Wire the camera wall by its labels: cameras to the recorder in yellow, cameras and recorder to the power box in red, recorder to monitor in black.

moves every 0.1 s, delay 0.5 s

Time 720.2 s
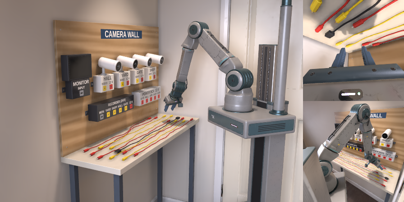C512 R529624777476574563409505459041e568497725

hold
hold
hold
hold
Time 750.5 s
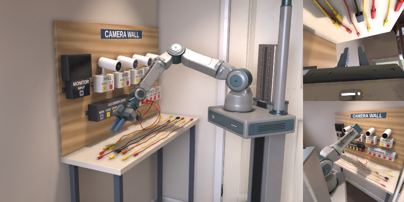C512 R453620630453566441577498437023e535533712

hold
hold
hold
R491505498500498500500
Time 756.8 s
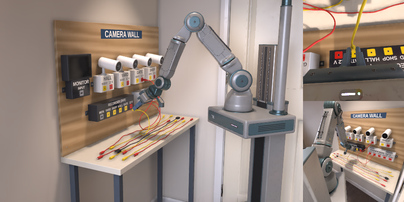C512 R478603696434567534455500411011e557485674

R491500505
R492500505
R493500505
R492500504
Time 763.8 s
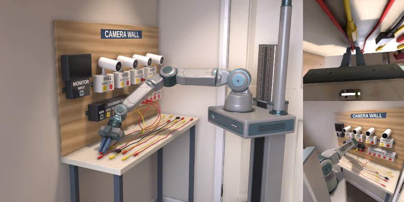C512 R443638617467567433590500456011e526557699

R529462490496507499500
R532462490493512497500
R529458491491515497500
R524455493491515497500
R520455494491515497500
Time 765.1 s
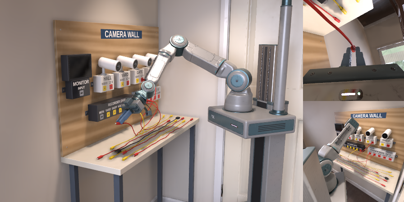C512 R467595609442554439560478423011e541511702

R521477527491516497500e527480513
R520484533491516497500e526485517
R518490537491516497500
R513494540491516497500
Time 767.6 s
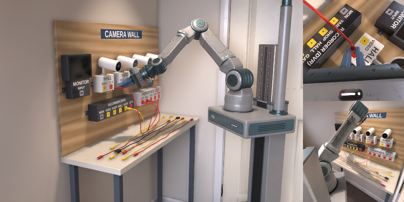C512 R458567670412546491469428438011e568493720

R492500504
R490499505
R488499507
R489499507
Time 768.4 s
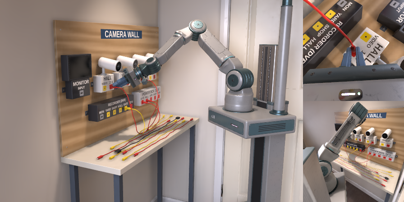C512 R452567673412547491468428438011e566494719

R501499500
R502499499
hold
R502499499
hold
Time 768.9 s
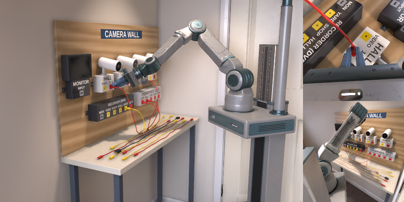C512 R452567673412547491468428438011e566494719

R502499499500500500523
hold
hold
hold
hold
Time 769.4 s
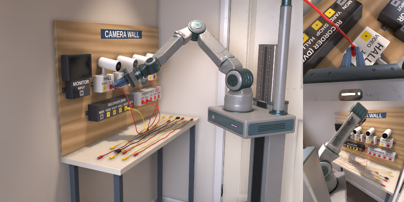C512 R452567673412546492468428438011e566494719

hold
R518497494e510495503
R537494487501499500500e520487503
R545498476505494501500
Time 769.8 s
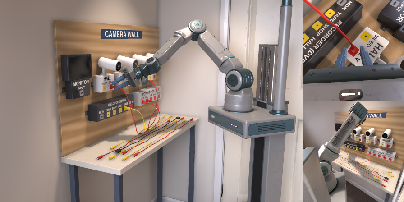C512 R452567673412546492468428438034e566494719

R543506467509488501500
R538514463511486501500
R534517463512485501500
R527523464512484501500e487505494
R519529467512484500500e479512496
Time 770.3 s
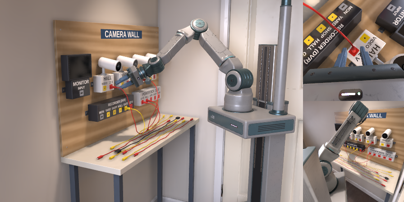C512 R463566669412546491469429437034e572490720

R512534471512485500500e473518496
R506537474512484501500e470521495
R500539478512484501500e469524494
R496540481512485501500e470525493
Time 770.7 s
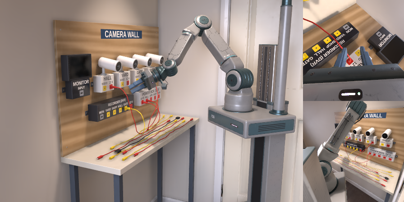C512 R479572654414547480486441421034e571489716

R494540482512485501500e471525491
R493540482512485501500e472525489
R490540484512485500500e474524487
R486541487512484500500
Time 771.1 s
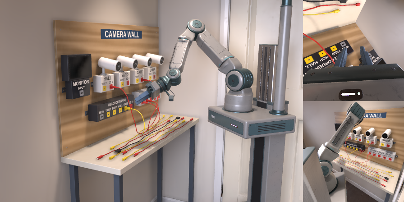C512 R483587642419551469507456410034e558497714

R480540490512484501500
R473538494512485501500
R465534500512485501500
R460529506512486501500
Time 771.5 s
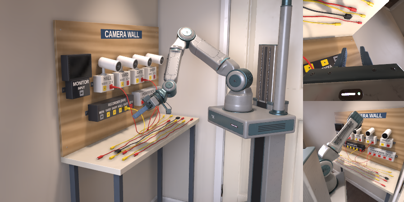C512 R480604634426556461528473408034e546509710

R461522513509489501500
R467514514506493500500
R481506511
R493501503
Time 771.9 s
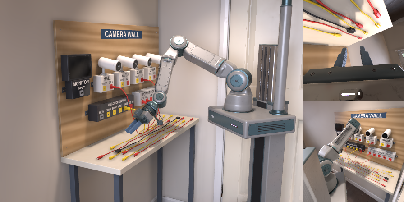C512 R470621630435562456549490414034e537520704

hold
hold
R497508499500504500500
R495515497500508500500
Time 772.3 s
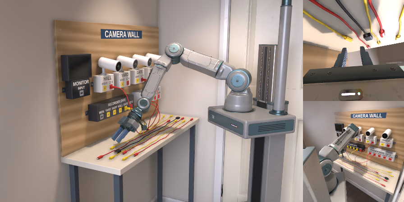C512 R454630635441567454561500421034e533527702

R496519497500507500500
R498517499500504500500
R500510501
R500503500
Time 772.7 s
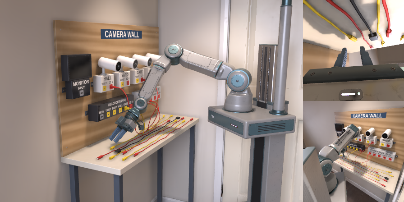C512 R454630635441567455561500421034e533528701

hold
R500500500500501500466
hold
hold
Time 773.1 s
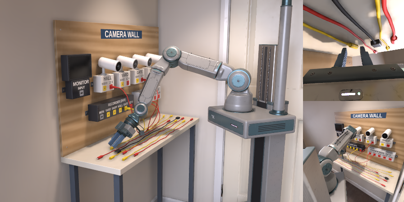C512 R452637634438567460554500416034e530532697

hold
hold
hold
R500483501500501500500
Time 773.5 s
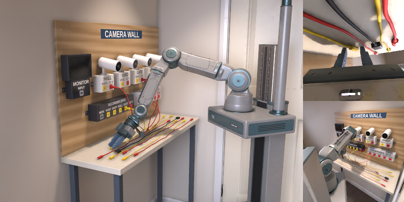C512 R452638635437567460553500415013e530531696

R501467502500503500500
R503462505500509500500e512461487
R505468508500515500500
R507474511500518500500
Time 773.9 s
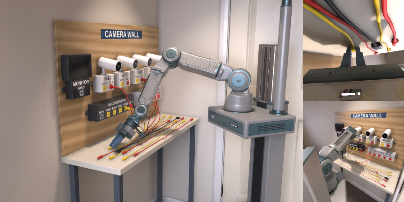C512 R452638634437567460553500415011e530531696

R508476513501518500500
R509479514501518500500
R509480515500519500500
R509481516500519500500
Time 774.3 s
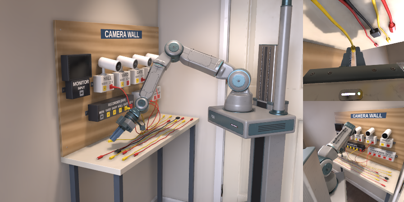C512 R453625636434567466545500411011e535517691

R509482517501518500500
R510484519501518500500
R509486522500519500500e511486486
R508488524500519500500e509489490
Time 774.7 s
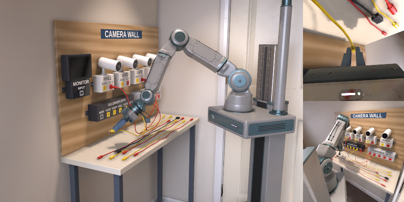C512 R457615641427567485520500402011e540504680

R507490526501518500500
R506492529501518500500
R506494530500518500500
R505495531500514500500
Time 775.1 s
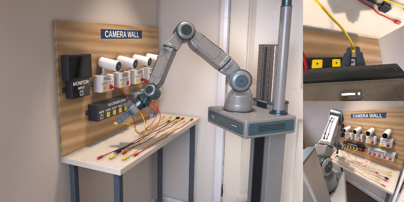C512 R461608649426567506492500400011e546496672

R504496528500510500500
R502498518
R500500506500502500500
hold
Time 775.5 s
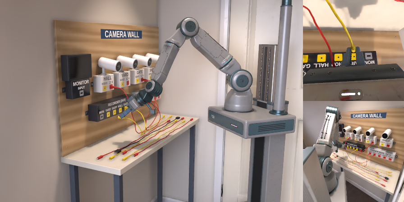C512 R463604661430567525466500406011e549492669

hold
hold
R494499502500499499500
R488497503
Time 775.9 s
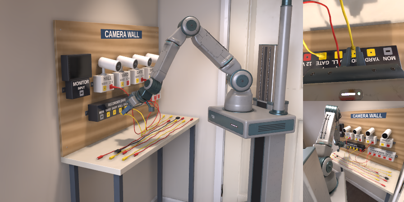C512 R465603670434567534454500411011e550492670

R486498505500498500500
R489499505
R491500505500499500500
R492500504
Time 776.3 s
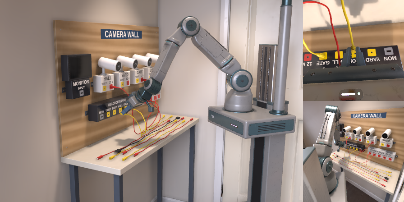C512 R464603670434567534454500411011e550492670

R492500503
R492499503
R492499503
R493499503
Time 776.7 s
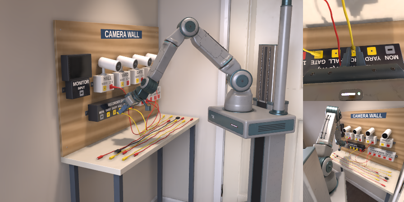C512 R459602672433567533456500410011e548493671

hold
hold
R490499504
R487499506
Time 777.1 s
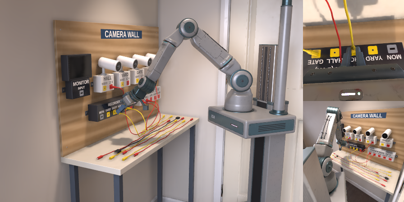C512 R457602673434568533456500410011e548494671

hold
R490499504
hold
hold
hold
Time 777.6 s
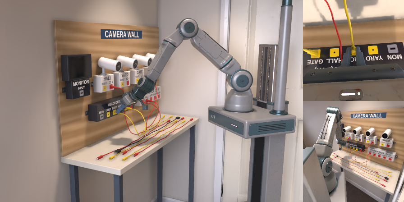C512 R456602674435568532456500410011e547494671

R492499503
R496499501
R501499499
R502500499
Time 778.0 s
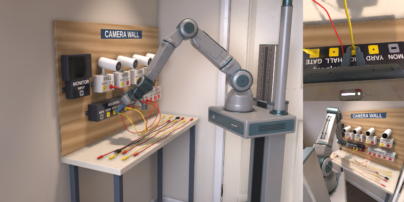C512 R456602674435569532456500410011e547494671

hold
hold
R501500499500500500512
hold
